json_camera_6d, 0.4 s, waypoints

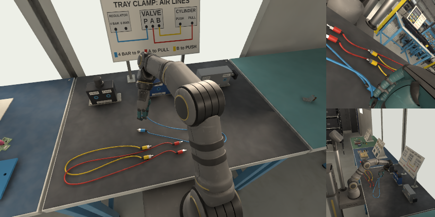R -74 29 640, 0 66 75, -28 72 -63, 5, tips 14 33 103, 17 48 104, 3 52 105. Base. Head -12 49. Camera 556, 0 -66 -75
{"arm": {"position": [-0.074, 0.029, 0.640], "rotation": [0.959, 0.213, -0.189, -0.285, 0.724, -0.628], "gripper": 0.005, "thumb": [0.014, 0.033, 0.103], "index": [0.017, 0.048, 0.104], "middle": [0.003, 0.052, 0.105]}, "base": [0.000, 0.000, 0.000], "head": [-0.208, 0.854]}

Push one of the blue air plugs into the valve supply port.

{"arm": {"position": [-0.065, -0.008, 0.655], "rotation": [0.709, 0.528, -0.467, -0.705, 0.537, -0.463], "gripper": 0.000, "thumb": [0.014, 0.041, 0.100], "index": [0.017, 0.044, 0.102], "middle": [0.003, 0.049, 0.104]}, "base": [0.000, 0.000, 0.000], "head": [-0.208, 0.854]}
